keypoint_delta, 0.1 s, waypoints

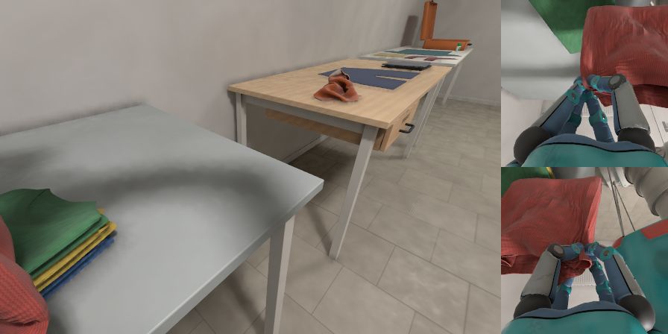R -177 13 76, -27 91 -31, 12 -29 -95, 4, tips 0 -10 123, 7 0 124, 0 8 125, -11 0 124. L -298 11 171, -28 91 -32, 95 30 2, 1, tips 0 13 122, 6 0 128, 0 -2 126, -6 0 128. Base. Head 0 32. Camera 276, 0 53 85, 100 0 0

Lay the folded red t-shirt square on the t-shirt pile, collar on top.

R499500500503499496501501504t500528478i462500463m500460460r539500464 L499499499498500502506504502t500474481i451500455m500544458r549500455 B543495609 E500501
